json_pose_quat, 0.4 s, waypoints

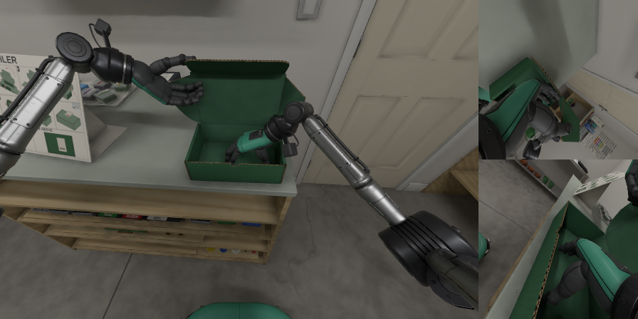R 503 -22 875, 2 3 -100, 14 99 3, 96, tips 15 -12 122, 21 104 125, 4 106 126, -13 107 122, -28 104 102. L 593 113 1112, 19 -98 10, -37 2 93, 58, tips 18 -8 124, 19 -78 125, 4 -83 125, -12 -84 121, -27 -86 109. Base. Head 0 39. Camera 136 0 1293, 69 1 -72, 1 -100 0
{"right": {"position": [0.503, -0.022, 0.875], "rotation": [0.010, 0.069, 0.997, 0.016], "gripper": 0.096, "thumb": [0.015, -0.012, 0.122], "index": [0.021, 0.104, 0.125], "middle": [0.004, 0.106, 0.126], "ring": [-0.013, 0.107, 0.122], "little": [-0.028, 0.104, 0.102]}, "left": {"position": [0.593, 0.113, 1.112], "rotation": [0.712, 0.669, -0.056, 0.204], "gripper": 0.058, "thumb": [0.018, -0.008, 0.124], "index": [0.019, -0.078, 0.125], "middle": [0.004, -0.083, 0.125], "ring": [-0.012, -0.084, 0.121], "little": [-0.027, -0.086, 0.109]}, "base": [0.000, 0.000, 0.000], "head": [0.008, 0.686]}

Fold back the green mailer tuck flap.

{"right": {"position": [0.503, -0.023, 0.857], "rotation": [-0.002, 0.070, 0.998, -0.006], "thumb": [0.015, -0.008, 0.123], "index": [0.021, 0.105, 0.124], "middle": [0.002, 0.107, 0.127], "little": [-0.028, 0.105, 0.102]}, "left": {"position": [0.596, 0.114, 1.057], "rotation": [0.709, 0.657, -0.100, 0.235], "gripper": 0.046, "thumb": [0.010, -0.014, 0.124], "index": [0.024, -0.086, 0.126]}}
